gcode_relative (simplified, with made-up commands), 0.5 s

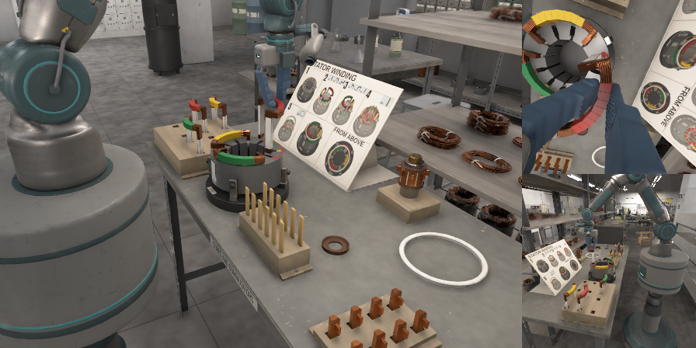R 561 -73 233, 1 0 -100, 94 -33 1, 15. Base. Camera -228 -739 567, 65 60 -46, 68 -73 0

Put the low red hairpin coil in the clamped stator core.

G91 G1 X-1.6 Y-1.1 Z-7.3 A-0.5 B1.1 C0.8 S0.0
